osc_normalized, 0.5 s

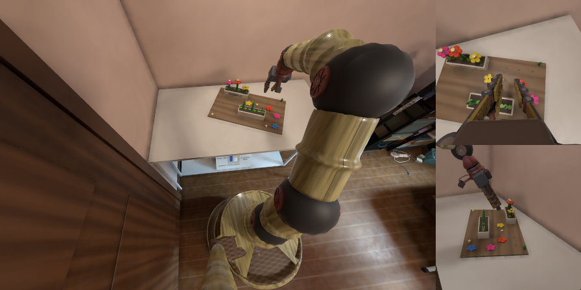R 676 -240 183, 47 -14 -87, -30 -95 -1, 26. Camera 42 177 730, 50 -9 -86, -18 -98 0

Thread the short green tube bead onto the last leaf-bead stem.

[0.207, -0.628, -0.213, -0.002, -0.004, -0.191, 0.60]
